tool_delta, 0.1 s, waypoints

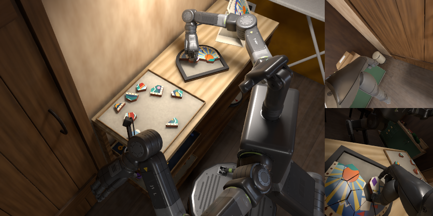R 154 1187 1172, 1 100 0, 8 -1 -100, 31, tips 14 15 124, 15 77 125, 6 45 62, -10 43 56, -22 42 51. L -156 876 339, 0 100 0, 93 0 36, 96, tips 15 12 123, 21 -106 124, 4 -106 125, -13 -107 122, -28 -104 102. Base. Camera 1240, -1 82 57, 100 1 0

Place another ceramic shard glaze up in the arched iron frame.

R500500512501499501485t501504500i501496500m500499504r500499504l501499502 L500500500500500500500 B500500500
